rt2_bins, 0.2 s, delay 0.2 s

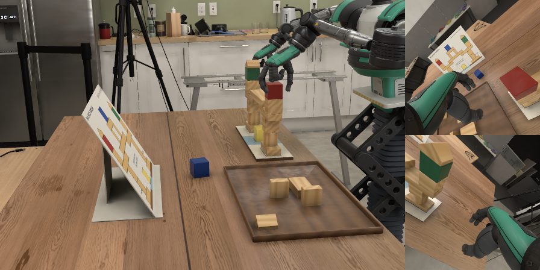R 330 -520 204, -1 0 -100, 100 0 -1, 56, tips 15 11 125, 24 82 126, 6 82 126, -10 40 66, -22 39 60. L 427 133 271, 0 0 -100, -100 -1 0, 55, tips 15 -12 125, 24 -82 125, 6 -82 125, -10 -41 66, -21 -39 59. Base. Camera 816 1699 580, -9 -96 -28, -99 10 -2

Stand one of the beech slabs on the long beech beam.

0 128 128 128 128 128 128 107 128 128 128 128 128 128 128 128 128 128 128 128 128 128 128 126 162 110 128 128 128 108 128 128 128 128 128 128 128 128 128 128 128 128 128 128 128 128 128 128
